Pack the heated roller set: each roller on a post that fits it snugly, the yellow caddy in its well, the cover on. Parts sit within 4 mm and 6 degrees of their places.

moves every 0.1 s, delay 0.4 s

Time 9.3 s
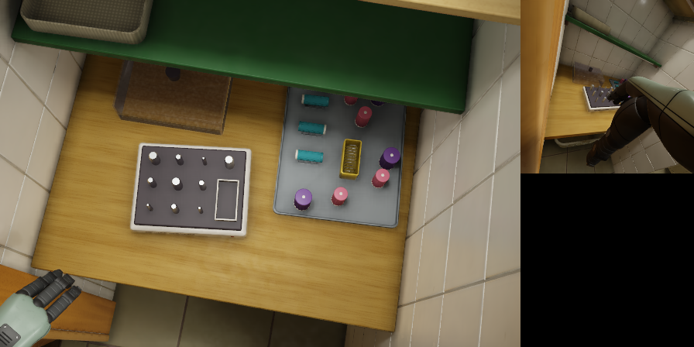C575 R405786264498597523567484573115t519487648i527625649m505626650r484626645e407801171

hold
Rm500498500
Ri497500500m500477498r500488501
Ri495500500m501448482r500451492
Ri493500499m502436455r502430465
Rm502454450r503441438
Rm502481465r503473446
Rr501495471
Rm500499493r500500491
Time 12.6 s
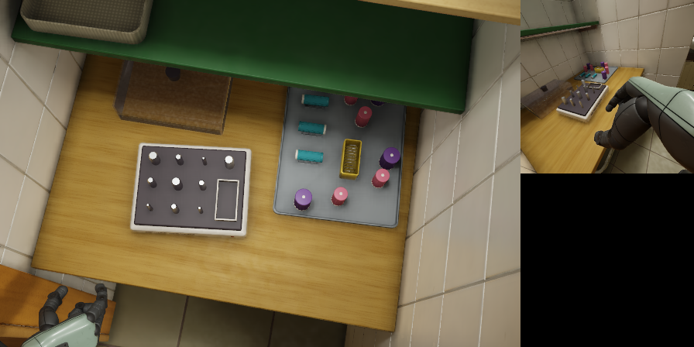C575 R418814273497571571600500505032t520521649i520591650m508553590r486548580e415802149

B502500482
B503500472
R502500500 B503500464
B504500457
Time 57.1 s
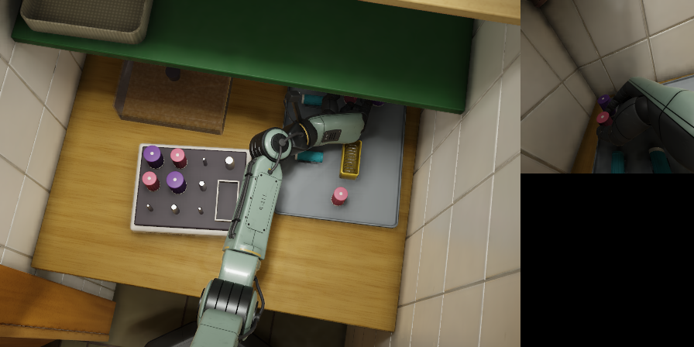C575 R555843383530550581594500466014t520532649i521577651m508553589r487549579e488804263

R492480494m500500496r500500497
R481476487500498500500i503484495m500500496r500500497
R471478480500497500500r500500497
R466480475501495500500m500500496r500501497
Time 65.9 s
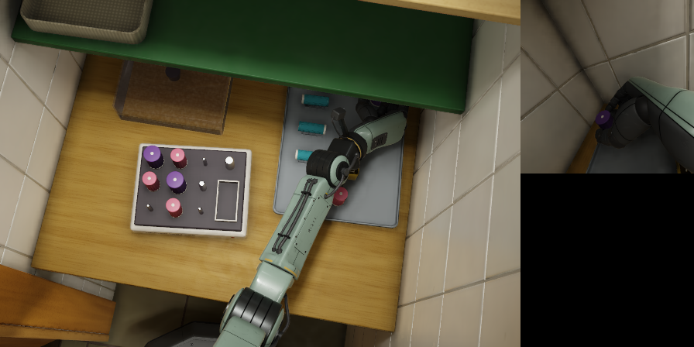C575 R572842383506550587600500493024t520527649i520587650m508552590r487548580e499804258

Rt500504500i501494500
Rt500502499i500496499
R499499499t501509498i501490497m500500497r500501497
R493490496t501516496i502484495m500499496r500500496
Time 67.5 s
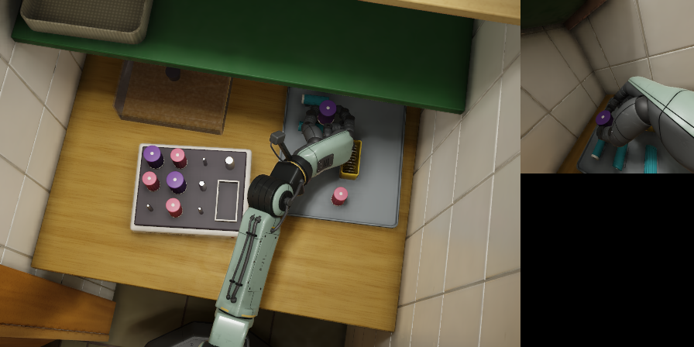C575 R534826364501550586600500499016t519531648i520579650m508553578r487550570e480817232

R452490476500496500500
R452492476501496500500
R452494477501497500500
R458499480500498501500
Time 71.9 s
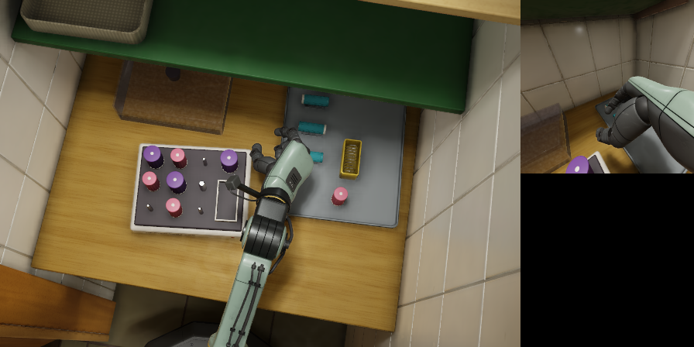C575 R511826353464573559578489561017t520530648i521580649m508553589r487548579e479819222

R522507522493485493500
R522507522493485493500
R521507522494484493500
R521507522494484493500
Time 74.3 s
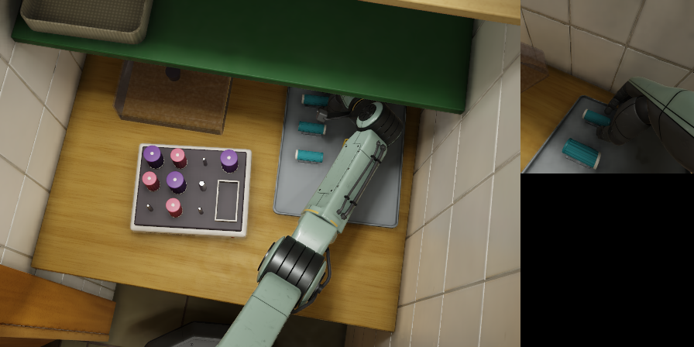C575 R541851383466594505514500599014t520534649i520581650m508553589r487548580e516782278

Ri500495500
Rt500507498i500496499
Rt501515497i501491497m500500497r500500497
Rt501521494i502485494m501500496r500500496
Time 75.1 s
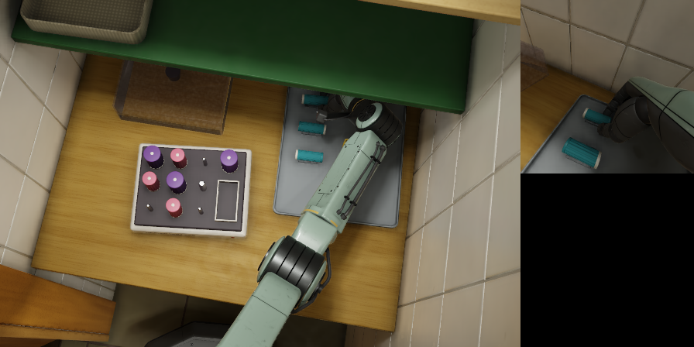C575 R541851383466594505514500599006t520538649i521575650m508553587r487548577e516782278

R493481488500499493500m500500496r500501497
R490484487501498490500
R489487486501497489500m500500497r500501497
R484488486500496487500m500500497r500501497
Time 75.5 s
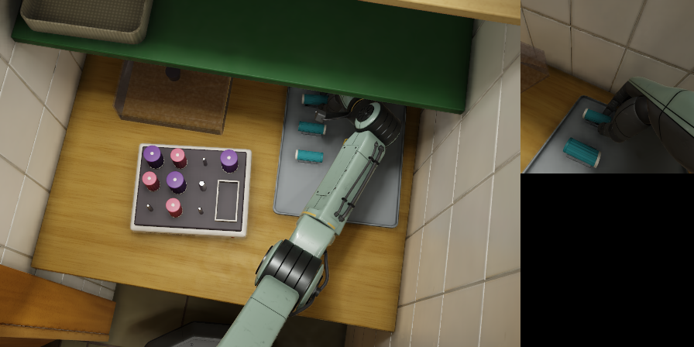C575 R540847381469595505514499599006t520539649i522575650m508553582r487548573e514786274

R479488487500496484500
R471488488501495483500m500501498r500501498
R465487488501495483500
R460486487500495483500
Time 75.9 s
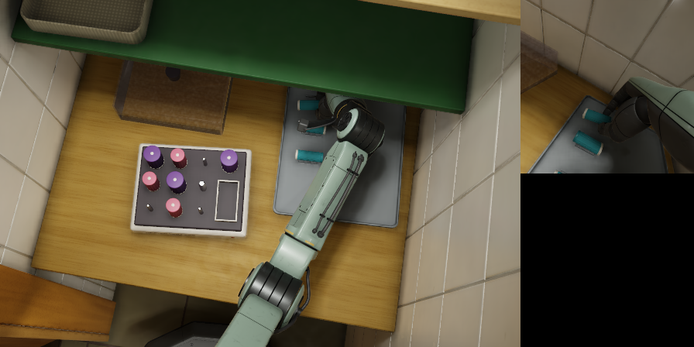C575 R536840375486599506510496599006t520539649i522575650m508553578r487550569e505797267

R457484487500495483500
R455482485500495484500
R454481483500495483500
R456481482500495483500
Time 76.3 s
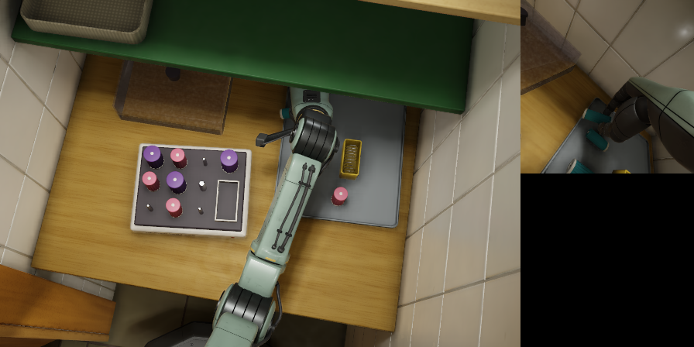C575 R522834370512599507502492600006t520539649i522575650m508554576r487551568e492806259

R458481481500495483500
R461484481500495483500
R463488481501496483500
R466492481501496483500
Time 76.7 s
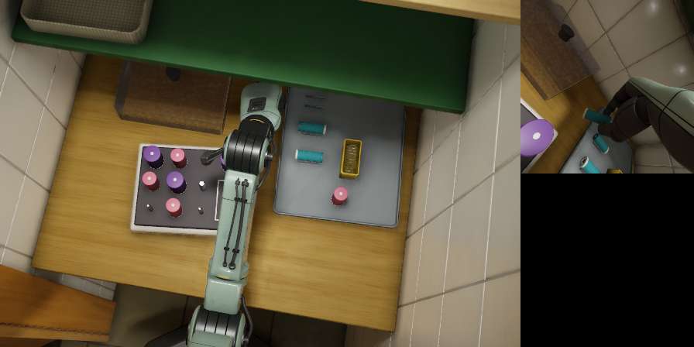C575 R504826363536593510493492599006t520539649i522575650m508554576r487551568e480811251

R469494482500495483500
R472495483500495483500
R474497482500495483500
R478504483500495485500
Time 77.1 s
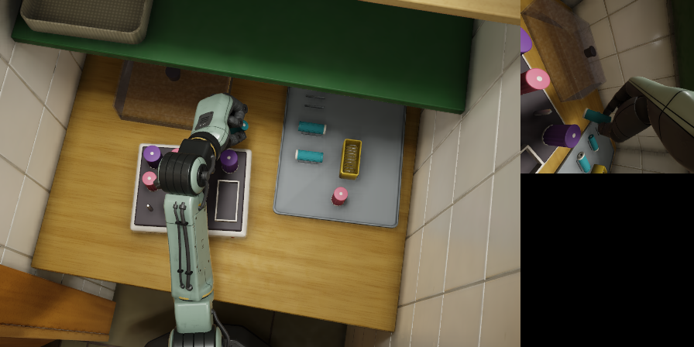C575 R489819355558580515484493599006t520539649i522575650m508554576r487551568e471814242

R482510485500496489500
R489509490499498494500
R496504496
R500501500500500500500
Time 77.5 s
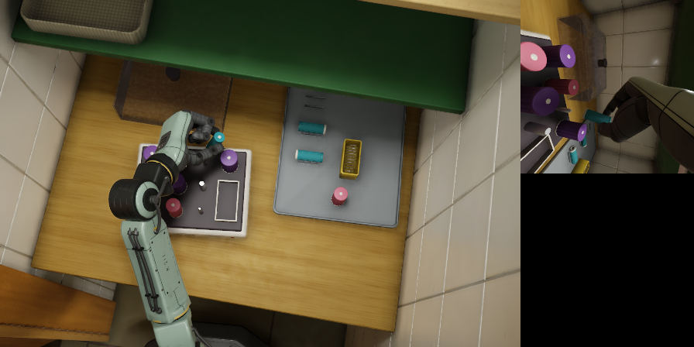C575 R478818347575563520476498597006t520539649i522575650m508554576r487551568e467817233

R500501501500500500500
hold
Rt504519494r500501500
hold
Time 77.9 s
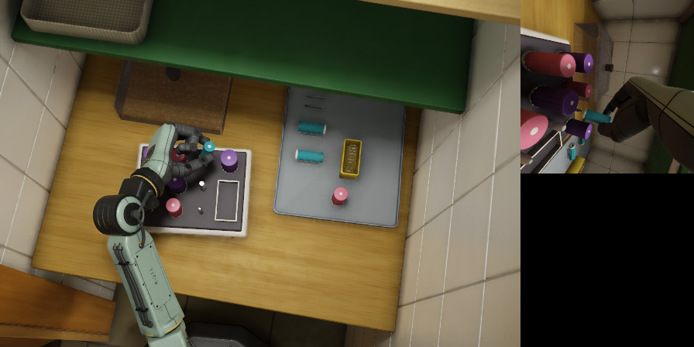C575 R475820345578559521474500596006t520539649i522575650m508554576r487551568e467817230

R500502499502500501500
R500504498504500501500
R500508498503500501500
R500511498
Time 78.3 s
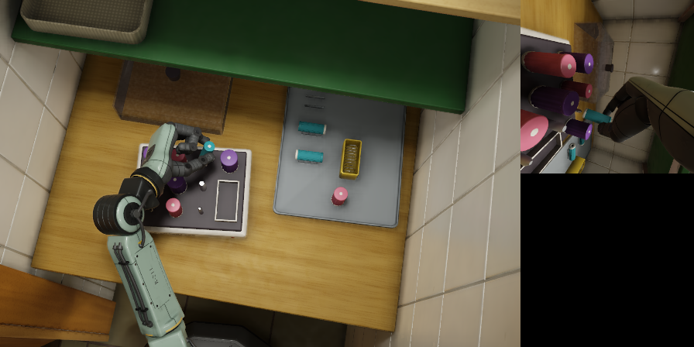C575 R475820345578559521474500596006t521539649i522575650m508554576r487551567e467817230

R497508499500500503500
R494503498498499507500
R493501498497499509500
R493502498497500509500
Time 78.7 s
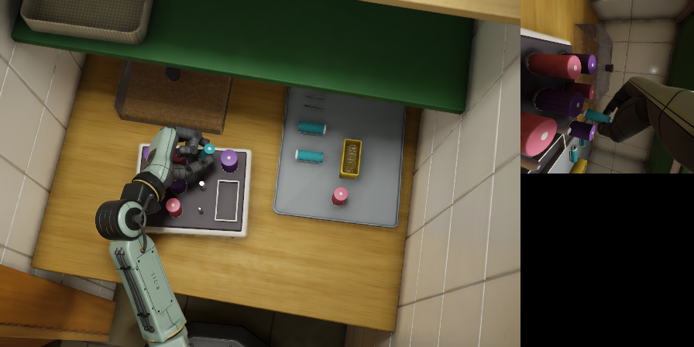C575 R475823344577559523474496596006t520539649i522575650m508554576r487552568e468818227

R495502498498500506500
hold
hold
R500504500
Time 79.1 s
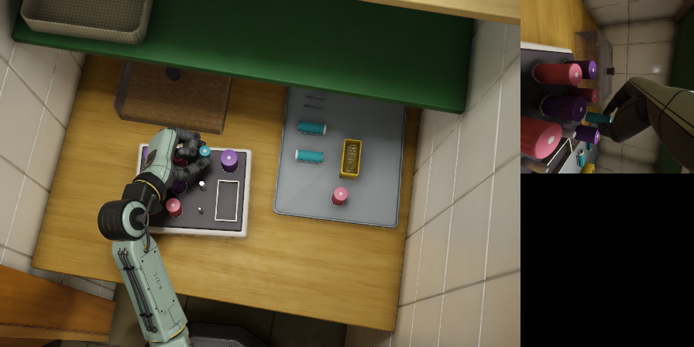C575 R472824343570568522474495596006t519539648i521575650m508554576r487552568e468818228

R501507500t505527491i504474490
R500512500t507534487i506468486
R500515500t507534486i506467485
R500518499
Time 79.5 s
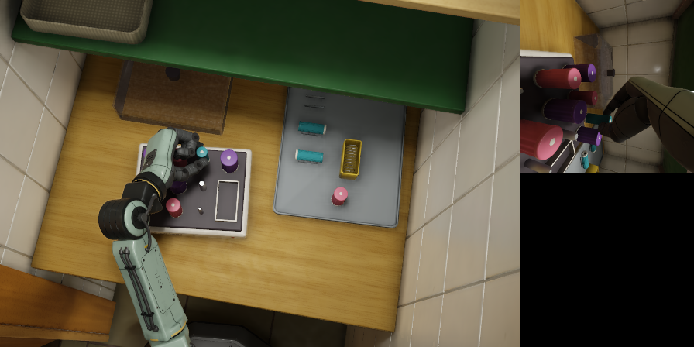C575 R472824343569569522474495596006t519539648i521575650m508554576r487552568e468818228

R499520500
R500517500
R500512500t506526491i505474490
R500507500t502509498i501491498
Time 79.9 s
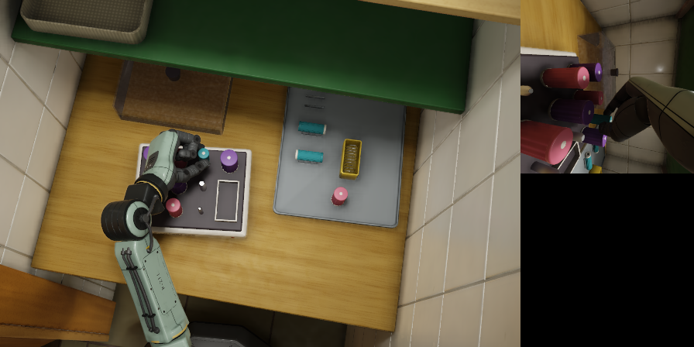C575 R472829343569569522474495596005t519540648i521575650m508554576r487552568e469818226

R501504500t501500500i500501500
R501502500t501499500
R502500500i500501500
R502498500t502500500
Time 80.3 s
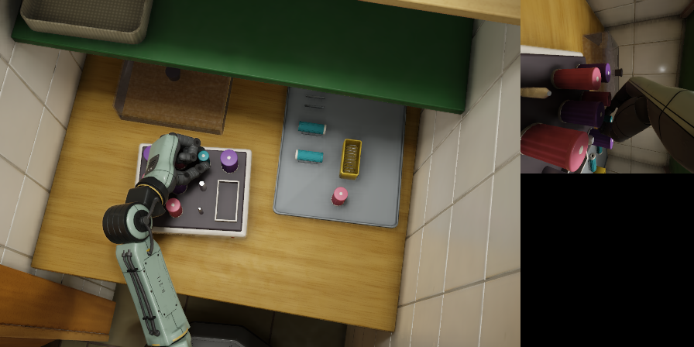C575 R472832343569569523474495596006t518540649i522575650m508554576r487552568e469818225

R501497500t501498500i499502500
Rt501492500i499506500m500499503r500499503
R499496500i499507499m500500505r500499506
R496488498500500501500t501495500i500504500m500499509r500499506
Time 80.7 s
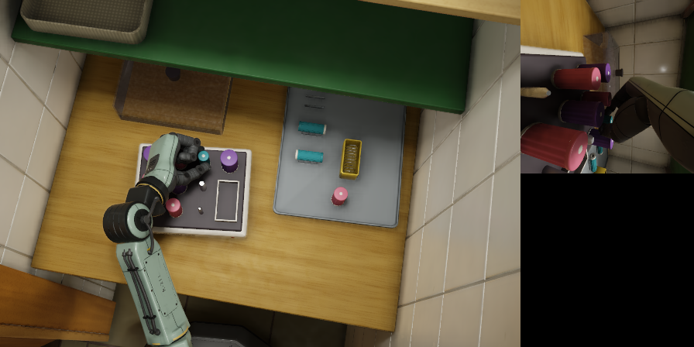C575 R472832343569569522474496596009t518538649i521577650m508554576r487552568e469818225

R496480497500501502500i500499500r500499507
R511477499499503506500m500501505r500499506
R528479502498505512500m500500503r500498505
R539487505498506515500t500501500m500500503
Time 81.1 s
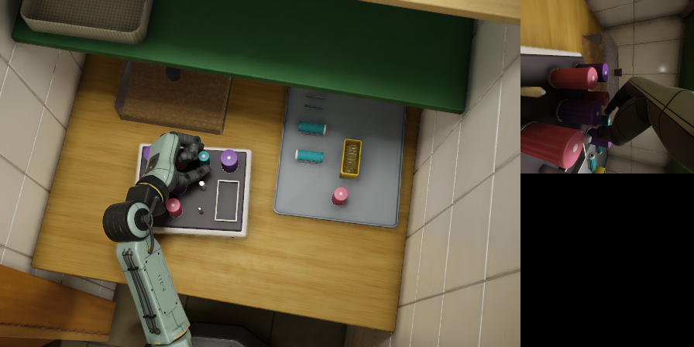C575 R471829343568570522474495596019t519531649i520584650m508553581r487550573e469818226

R543497505498506516500t500498500i500502500
R544503506498506516500t500497500i500503500m499500502
R543506506498507515500
R542508506498507515500m500500501
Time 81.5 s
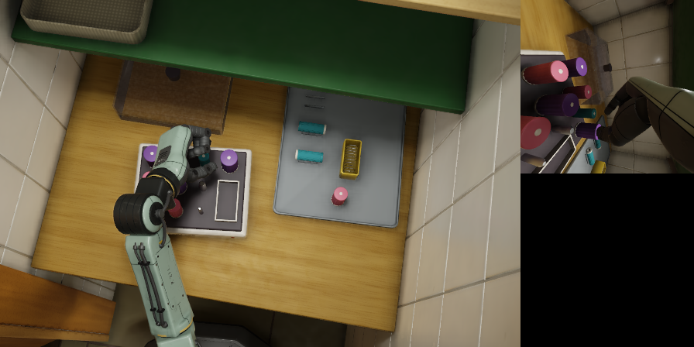C575 R481822343558580517481494598018t519531649i520582650m508553587r487548579e471817231

R542508506498506516500
R543509506498506516500
R543510506499507515500
R542511506499507515500
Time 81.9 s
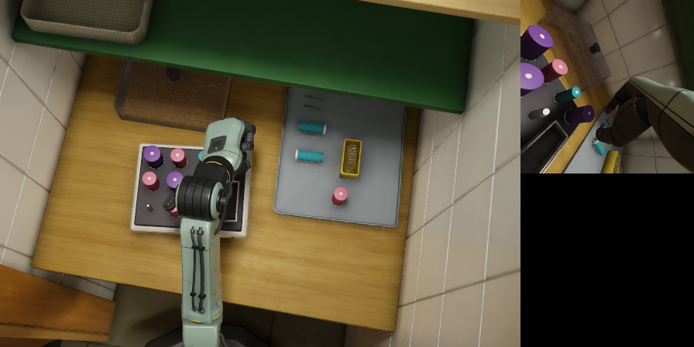C575 R499824345538592509492493599022t519528649i520584650m508553589r487548580e477816237

R541512506498506515500
R541514506498506515500
R540517505498506515500
R534519504499505511500
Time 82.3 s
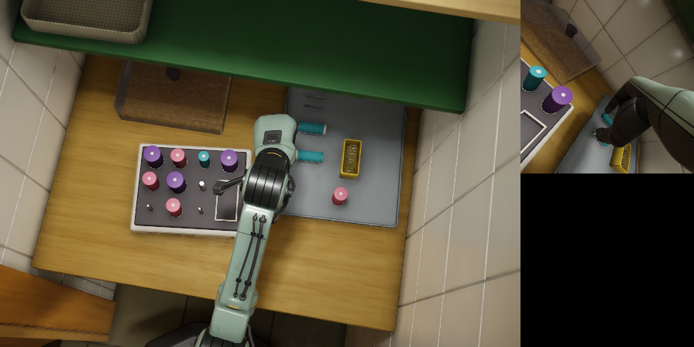C575 R517829348515599504503495600022t519528649i520585650m508553589r487548580e486813243

R524519503500503506500
R512512501
hold
R500500500
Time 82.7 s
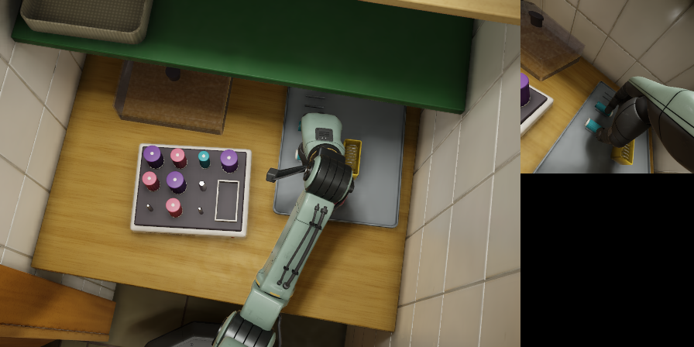C575 R533837350493600501512500599022t519528649i520585650m508553589r487548580e497809249

hold
hold
R499509500
R499518500
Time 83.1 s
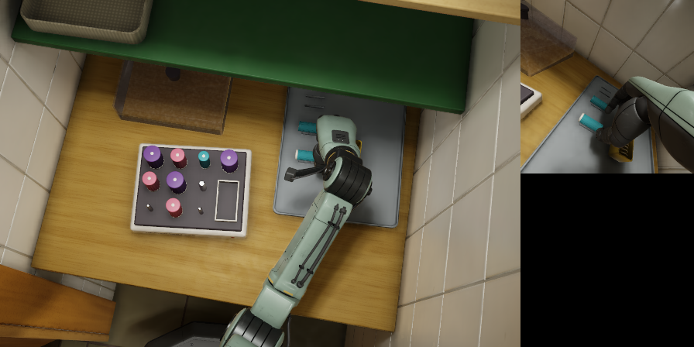C575 R536840350491600501513500599022t519528649i520585650m508553589r487548580e498809249

R499521500500499500500
R500519500t500502500i500498500
R501515500t500506500i500495500
R500509499
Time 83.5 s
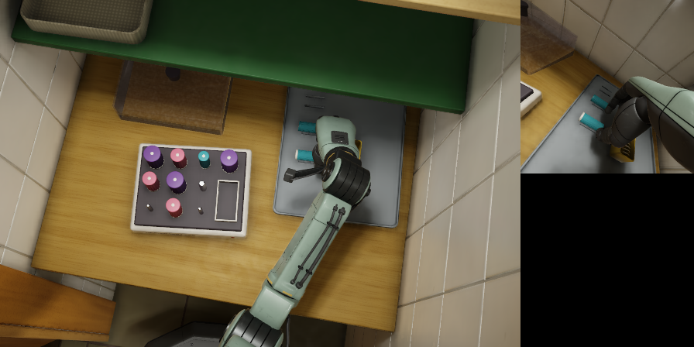C575 R536844350491600501513500599022t519528649i520585650m508553589r487548580e498809248

Rt500505500i500495500
R500501500t500504500i500495500
Rt500504500i501495500
R500500500t500504500i501495500
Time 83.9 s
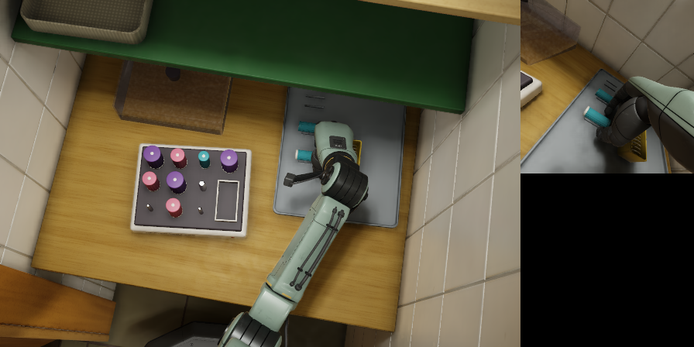C575 R536850350491600501512500599015t519532649i520581650m508553589r487548580e497810247

Rt500499500i501495500
Rt500502499i500499499
Rt501508498i501493498m500500499r500500499
Rt501516496i501488496m500500496r500500496
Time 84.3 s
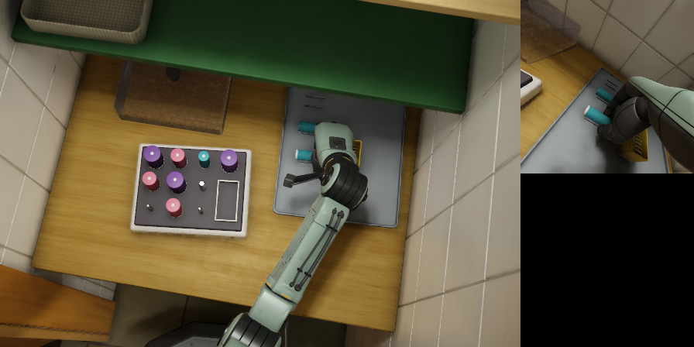C575 R536850350492600501512500599009t520536649i521575650m508553589r487548580e497810247

Rt501519495i502483495
R500498500m500500496r500500496
R499488500m500500496r500500497
R498476499500500498500i503483494m500500496r500500497
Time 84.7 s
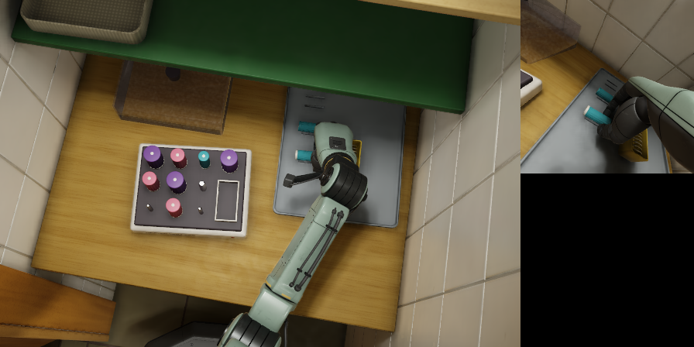C575 R536850350492600501512500599008t520537649i521574650m508553588r487548578e497810247

R492464498501498493500t503518494m500500496r500500497
R486458496502497489500m500500496r500501497
R480461493502496486500
R475467492502495484500t502518495m500500497r500501497
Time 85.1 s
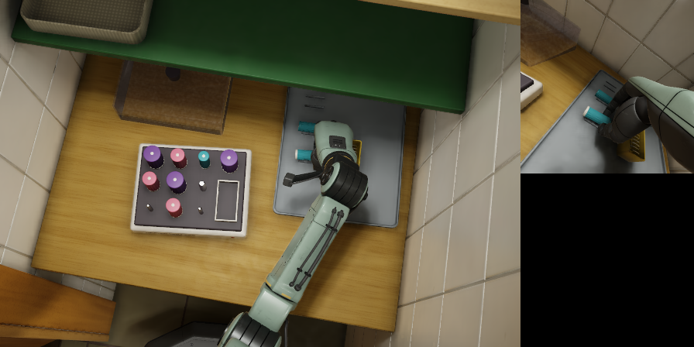C575 R535845350493600501512500599007t519537649i521573650m508553582r487548573e497810247

R471473491502495483500
R468477489503495483500m500501497r500501498
R466481488503495483500
R465484488502495483500r500502499
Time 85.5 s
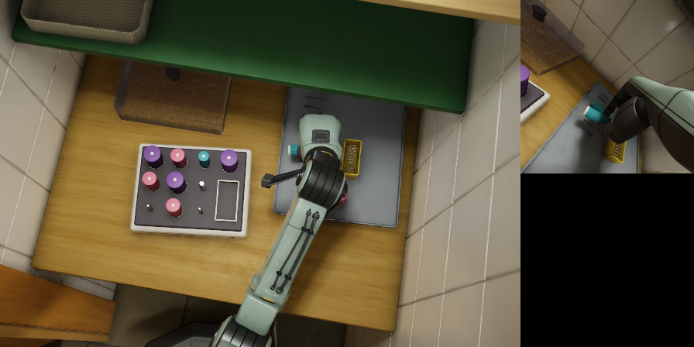C575 R528829347513599505505494600007t519538648i521573650m508553578r487549570e491812245

R463487488502495483500
R462490487502495484500
R462493487502495484500
R462494487503495483500
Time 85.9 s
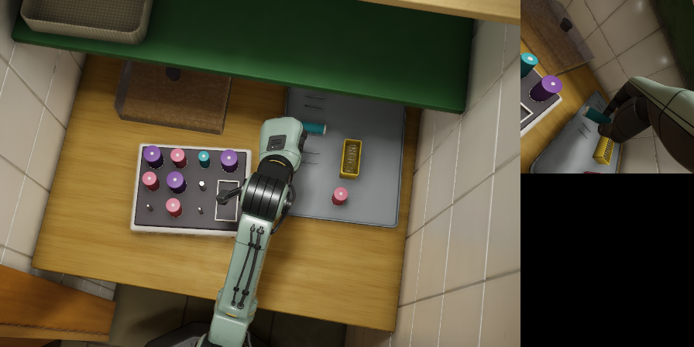C575 R514819343538592511496490599007t519537649i521573650m508554575r487551568e481816237

R462496486503496483500
R462497486503496484500
R462498487503495484500
R462499487502495483500
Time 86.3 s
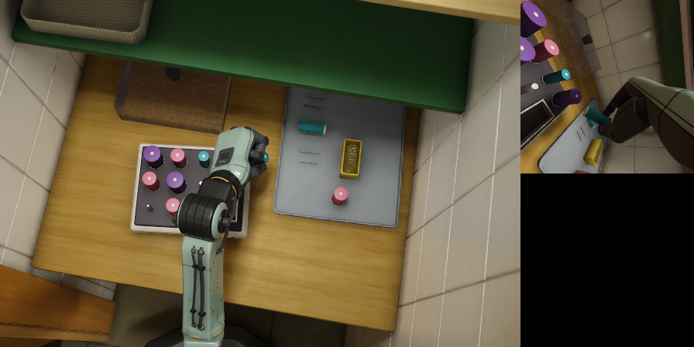C575 R498815337559578518486488598007t519537649i521573650m508554575r487552568e474818226

R463501487502495483500
R463501486502495484500
R463501486503495484500
R463503486503495483500
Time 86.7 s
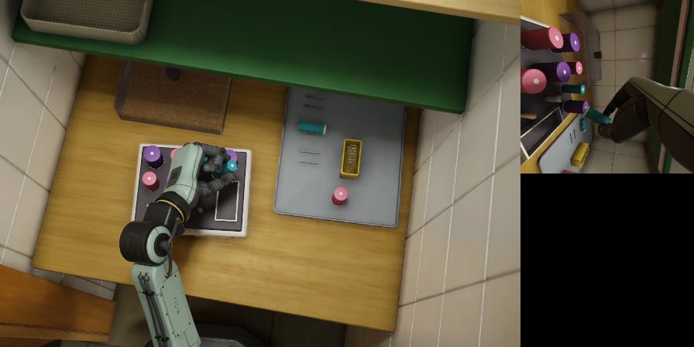C575 R482813332576560526476489596007t519537649i521573650m508554575r487552568e472819216

R463504487502496483500t503518495
R463505487502496483500
R462509487503496484500
R462513486502496485500
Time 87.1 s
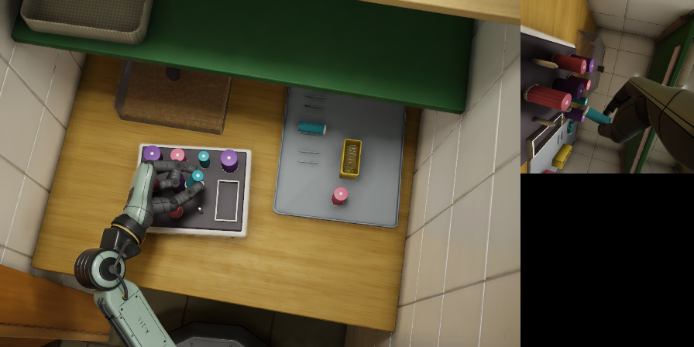C575 R466812326586537534466492594007t519537649i521573650m508554575r487552568e473819212

R469518489501497490500
R479521493500498495500
R490514496500500498500
R497505499
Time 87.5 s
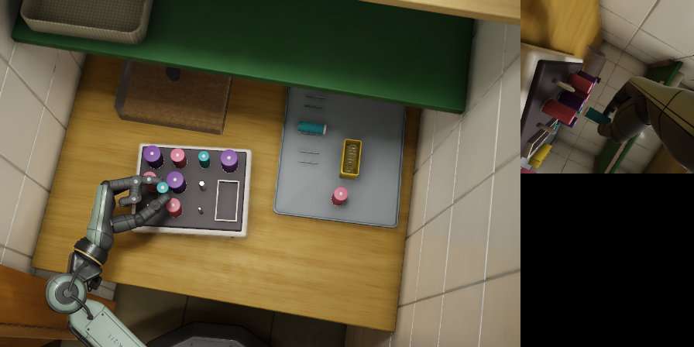C575 R449815320590513541459498591007t520537649i521573650m508554575r487552568e472819212

hold
hold
hold
R499503500501500501500t503522493i503480493m500500501
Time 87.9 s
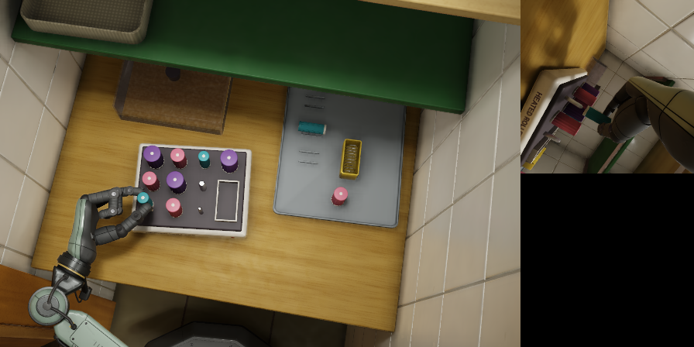C575 R443821318590508542458500591007t520537649i521573650m508554575r487552568e471819213

R499506499t505533487i505470487
R499508499501500501500t505534486i506468486
R500511500t505535485i505467485
R500515500t505534486
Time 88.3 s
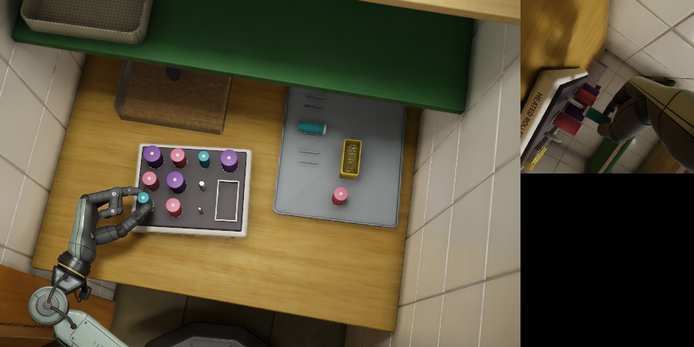C575 R443821318590509542458499591007t520537649i521573650m508554575r487552568e471819213

R501519500
R501524499
R501526499
R501521499
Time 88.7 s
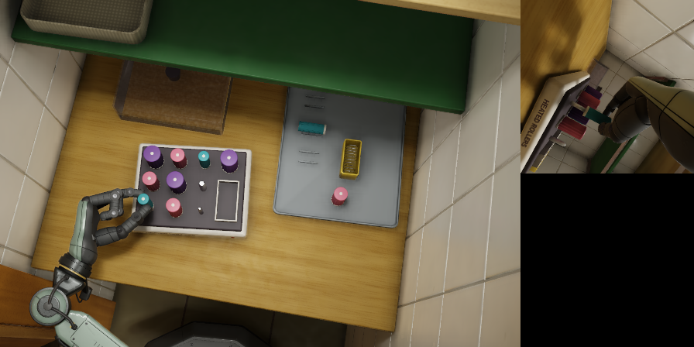C575 R442825318590509542458497591006t519539648i522574650m508554576r487552568e471819213

R500513500t505526491i503474490
R500507500t502509498i501491498
R501504500t502500500i501500500
R501501501t502499500i501500500
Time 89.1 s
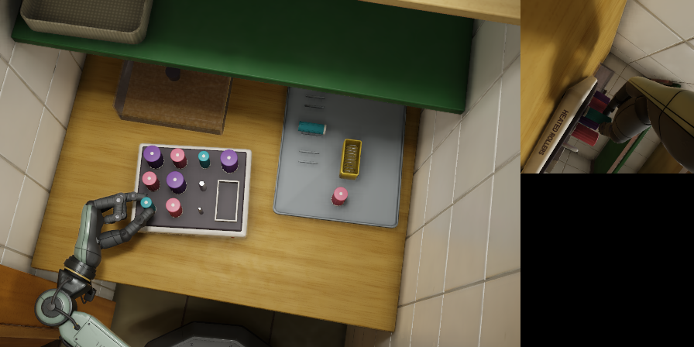C575 R442833318590508542458497591006t518539648i522574650m508554576r487552568e471819213

R501499501i501500500
R501498500t503500500i501500500
R501497500t502498500i500503500
Rt502493500i499507499m500499504r500499503
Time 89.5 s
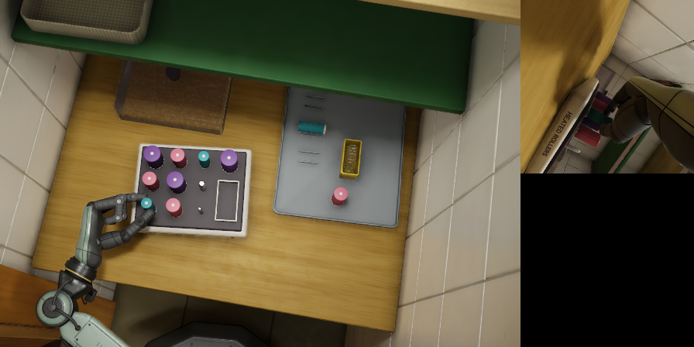C575 R442834318590509542458498591009t516537648i521575651m508554576r487552568e471819213

R499497500t502493500i498507499m500500507r500499506
R493490497t501496500i499503499m500500507r500499506
R490481497500500501500i499500500m499500507r500499507
R505476508499502505500t500501500m500498505r500499506
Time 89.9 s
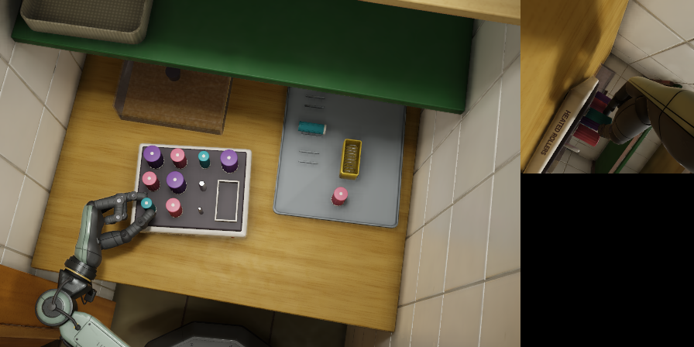C575 R443833318590509542458498591013t519534648i522579650m508554577r487551568e471819213

R524476522498505509500m500499505r500498505
R537481529498507512500i500499500
R542486530498507514500t500497500i500502500
R543490530498507516500
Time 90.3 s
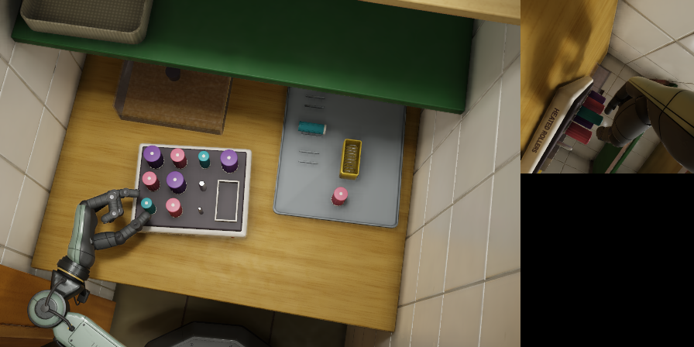C575 R441826319590512541459497591018t520530648i520582650m508553586r487550577e470819214

R543491531498508516500
R543493531497508515500i499501500
R544494531497507515500
R545496530498507516500
